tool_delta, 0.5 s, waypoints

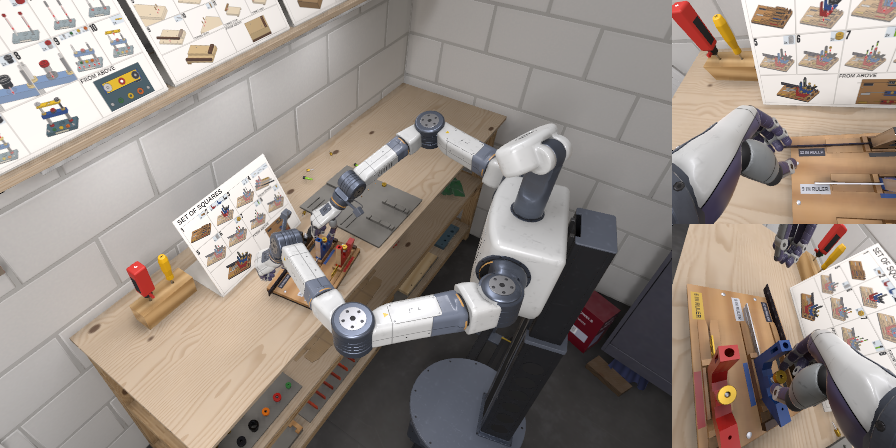R -47 1157 1117, 0 100 0, -93 0 -36, 11, tips 15 28 124, 15 65 126, 6 44 74, -10 40 66, -21 39 59. L -185 1105 949, 27 91 32, 96 -24 -11, 18, tips 15 -31 124, 21 -64 125, 4 -63 125, -12 -64 122, -27 -66 110. Base. Camera 1253, 0 70 72, 100 1 0

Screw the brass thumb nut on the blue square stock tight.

R500500501500500549489t500508499i501490498m500500497r500500497l501500498 L500500500500500500501t500500500i500499500r500501500l500500500 B500499500
